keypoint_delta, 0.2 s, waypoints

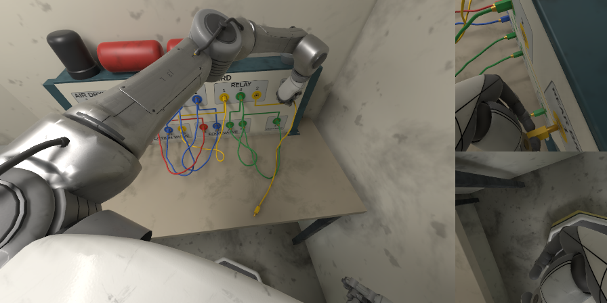R 319 596 20, -64 24 73, 25 96 -9, 9, tips 17 33 122, 18 69 124, 7 47 80, -11 44 71. L 272 444 636, 55 73 41, 76 -64 12, 2, tips 17 -38 123, 19 -62 123, 7 -49 68, -11 -47 60. Base. Head 22 52. Camera 696, 0 78 62, 100 0 0

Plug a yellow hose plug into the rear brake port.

R500500500501504499499496500t500500500i500500500m500500500r500500500 L500500502496503501503497503t505490497i502510495m500500500r500500500 B500500500
